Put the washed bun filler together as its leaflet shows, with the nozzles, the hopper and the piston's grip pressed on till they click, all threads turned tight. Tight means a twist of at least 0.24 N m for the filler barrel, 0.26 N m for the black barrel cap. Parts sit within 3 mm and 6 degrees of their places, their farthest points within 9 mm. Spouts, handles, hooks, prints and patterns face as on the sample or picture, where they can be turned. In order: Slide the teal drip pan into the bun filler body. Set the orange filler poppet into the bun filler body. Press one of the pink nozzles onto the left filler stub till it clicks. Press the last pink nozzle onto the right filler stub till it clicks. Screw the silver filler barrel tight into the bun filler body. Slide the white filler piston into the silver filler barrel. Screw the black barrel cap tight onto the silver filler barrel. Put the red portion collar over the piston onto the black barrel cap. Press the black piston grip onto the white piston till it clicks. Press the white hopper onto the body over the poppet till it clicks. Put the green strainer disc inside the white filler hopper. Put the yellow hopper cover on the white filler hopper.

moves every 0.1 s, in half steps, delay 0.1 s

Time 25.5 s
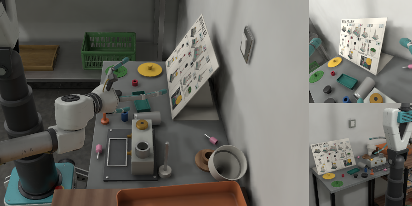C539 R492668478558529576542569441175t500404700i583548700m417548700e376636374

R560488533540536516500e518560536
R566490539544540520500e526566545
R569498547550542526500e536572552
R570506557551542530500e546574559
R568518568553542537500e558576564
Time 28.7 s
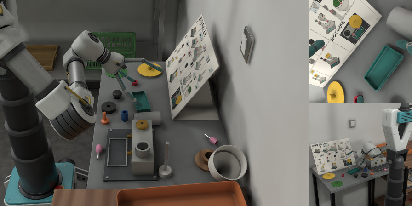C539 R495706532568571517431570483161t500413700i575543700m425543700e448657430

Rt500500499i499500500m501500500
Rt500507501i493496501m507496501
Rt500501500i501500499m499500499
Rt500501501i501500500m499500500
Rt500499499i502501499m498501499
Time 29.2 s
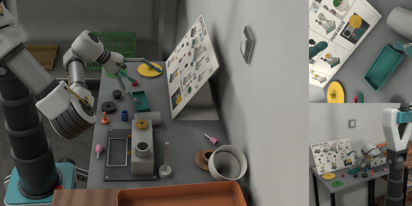C539 R495706532568571517431570483151t500418700i570541701m430541701e448657430

R499504501
R503520503499500499500
R507538504
R511554505
R513562507t500503500i497498500m503498500
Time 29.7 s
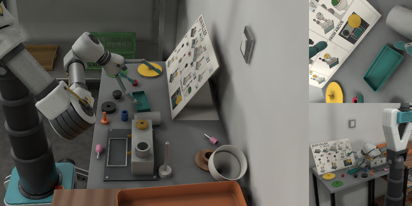C539 R495709532569571517431571483154t500417699i572542700m428542700e447658430

R513560504500502500500t500505501i495497501m505497501
R510550504t500501500i500500499m500500499
R507532504t500505500i497498500m503498500
R503516503t500509500i493496500m507496500
Rt500512500i489494500m511494500
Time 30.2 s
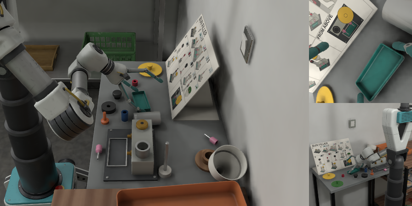C539 R498719533569571516431571484148t500420700i570540699m430540699e446660432

Rt500512500i490494500m510494500
Rt500499500i499500500m501500500
Rt500501500i493498501m507498501
Rt500504501i487495502m513495502
Rt500509501i485493502m515493502
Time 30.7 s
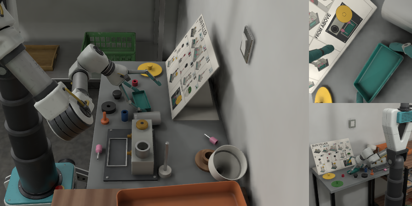C539 R498720533569571516431571484133t500431700i565536699m435536699e445660432

hold
hold
hold
R496468499
R490438493
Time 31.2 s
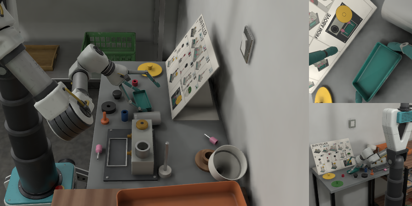C539 R498720533569571516431571484123t500439701i564532700m436532700e445660432

R473410474500502497500
R454404450499506496500
R432414423500508494500
R419432402500512494500
R412452390500512494500
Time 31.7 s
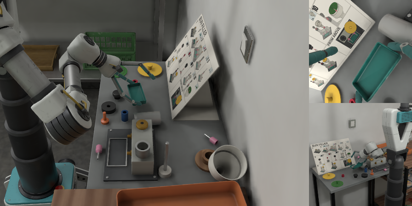C539 R491705525570569515432572485123t500440701i564532700m436532700e445658426

R412468381501512493500
R416482374500512492500e436478394
R421494368500512492500
R433504365498512493500
R445516361500512494500
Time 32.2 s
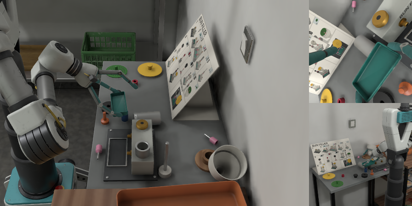C539 R476700501575566510435575491123t500440701i564532700m436532700e434656407

R467526359500512494500
R488536360501512493500
R513546368501510493500
R533552382501510493500e463418423
R541550406
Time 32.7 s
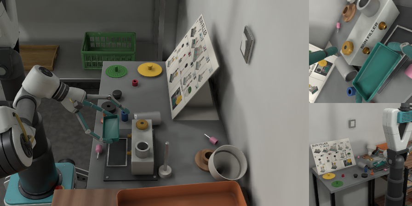C539 R472706473578563504437578497123t500440701i564532700m436532700e420643385

R540544433
R528530460
R515516481
hold
hold
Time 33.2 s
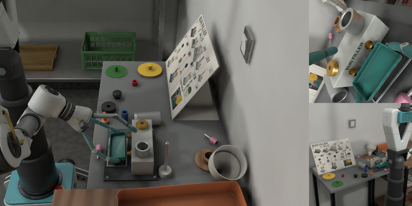C539 R478713462579561503439579498123t500440701i564532700m436532700e417634378

hold
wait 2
R499506501500502508500
R500516500500504514500
R500520500500502514500
R499520501
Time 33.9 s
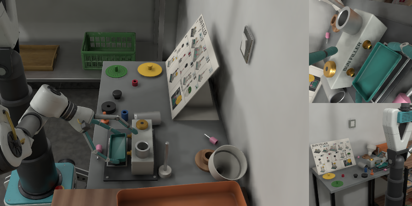C539 R479715461576565502435576499123t500440701i564532700m436532700e418634378

R493514502500500506500
R492508503500500506500
R499508501499500516500
R507508501499500524500
R509504503499500521500
